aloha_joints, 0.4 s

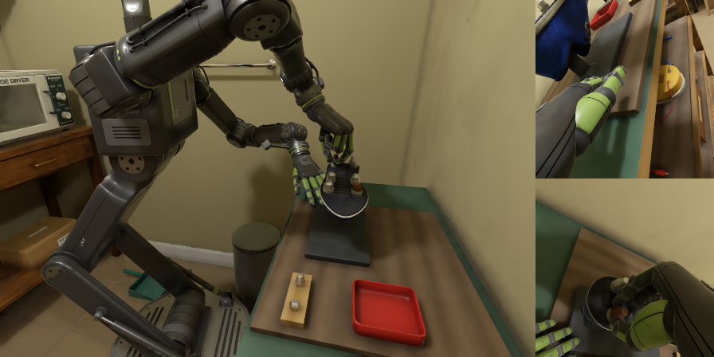R joints 115 17 -118 106 74 -80 118, 493 -72 166, -1 0 -100, 88 -48 -1, 7, tips 17 35 123, 25 61 126, 5 54 123, -10 40 60, -21 39 55. L joints 30 30 -44 103 64 -62 -29, 430 38 -4, 5 -15 -99, -30 94 -16, 28, tips 56 -104 74, 26 -139 102, 4 -153 102, -18 -145 97, -40 -123 85. Torso joints 398. Base. Camera 364 -771 400, -5 92 -38, 100 5 -2
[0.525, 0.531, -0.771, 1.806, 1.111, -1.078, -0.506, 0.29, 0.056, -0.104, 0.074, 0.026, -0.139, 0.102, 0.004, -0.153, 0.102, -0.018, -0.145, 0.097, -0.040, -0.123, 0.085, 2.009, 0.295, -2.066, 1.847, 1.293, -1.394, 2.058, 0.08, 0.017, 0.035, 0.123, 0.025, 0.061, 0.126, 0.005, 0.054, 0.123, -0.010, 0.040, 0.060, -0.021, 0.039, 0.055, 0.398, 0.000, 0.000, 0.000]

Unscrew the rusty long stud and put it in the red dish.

[0.547, 0.518, -0.799, 1.784, 1.080, -1.132, -0.473, 0.14, 0.056, -0.103, 0.074, 0.026, -0.143, 0.097, 0.005, -0.128, 0.123, -0.018, -0.145, 0.097, -0.040, -0.123, 0.085, 2.022, 0.558, -2.099, 1.951, 1.181, -0.869, 1.250, 0.00, 0.014, 0.044, 0.120, 0.023, 0.052, 0.123, 0.006, 0.056, 0.124, -0.010, 0.040, 0.058, -0.021, 0.040, 0.052, 0.397, 0.000, 0.000, 0.000]
